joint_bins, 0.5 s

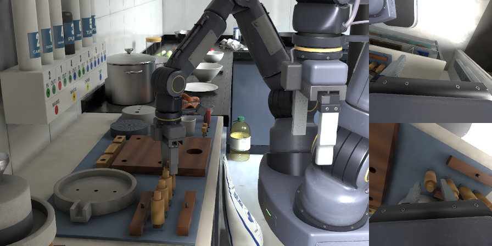R joints -27 34 -4 107 -21 49 18, 414 -66 89, 0 0 -100, -35 94 0, 44. L joints 46 -20 6 95 -13 92 -41, 215 439 336, 0 0 -100, 0 100 0, 110. Torso joints 512. Base. Camera 423 1070 565, -4 -95 -30, -100 4 0

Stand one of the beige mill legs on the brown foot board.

130 137 126 130 126 118 130 10 128 128 128 128 128 128 128 255 128 128 128 128
